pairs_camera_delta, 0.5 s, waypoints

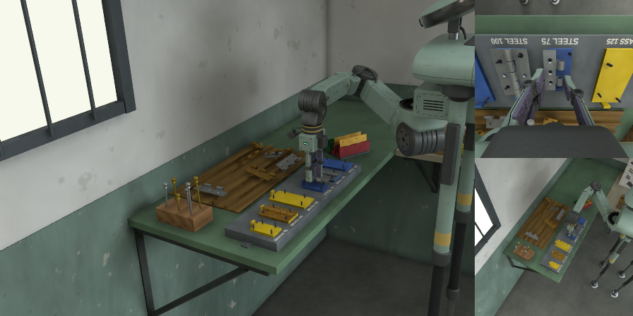R 243 51 1660, 6 92 39, -57 35 -74, 33. Base. Camera 768, -6 -92 -38

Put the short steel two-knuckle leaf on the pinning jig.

position x=+1 y=+15 z=+6 rotation rx=+0.5 ry=-0.1 rz=+0.1 grip=-10 | base forward=+0 left=+0 turn_left=+0.0
